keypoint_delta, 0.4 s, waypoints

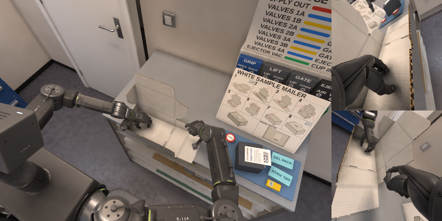R 89 894 443, -3 100 5, -45 -6 89, 0, tips 27 66 79, 24 92 102, 4 33 53, -8 32 49, -19 31 46. L -169 1003 550, 0 100 1, -98 0 -18, 36, tips 12 -15 104, 17 -62 105, 3 -64 105, -11 -64 102, -23 -66 92. Base. Camera 1838, -4 84 55, 100 5 0

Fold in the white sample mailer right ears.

R520510524498501503497501503t500500500m500500500r500500500l500500500 L499509500494501499503501500t501499501i501497500m500499500l500500500 B500500500
